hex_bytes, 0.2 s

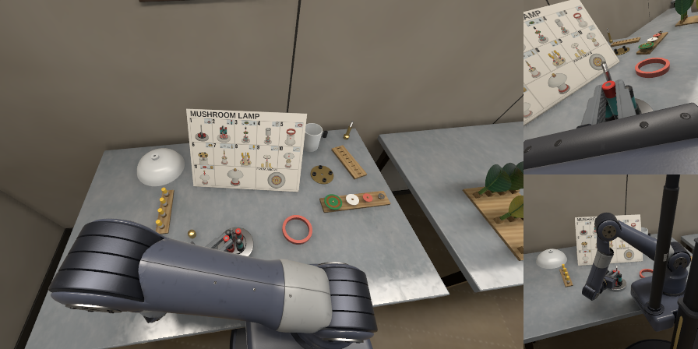R -105 645 245, 68 11 72, 73 0 -68, 17. Base. Head -7 53. Camera 749, 0 80 61, 100 0 0

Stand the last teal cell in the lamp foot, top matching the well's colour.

7EA806807800800800FFF800800800800800
